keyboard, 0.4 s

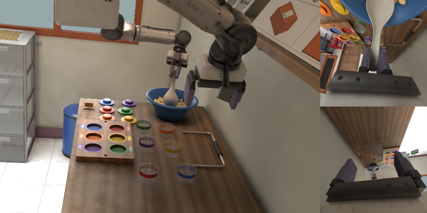R 153 302 796, -5 95 31, -99 0 -16, 94. L 133 536 1662, -13 83 -54, 98 1 -22, 18. Base. Camera 775, 5 39 92, 99 -13 0

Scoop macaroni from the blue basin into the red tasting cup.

L> a6 f42 s25 i14 l3 x18
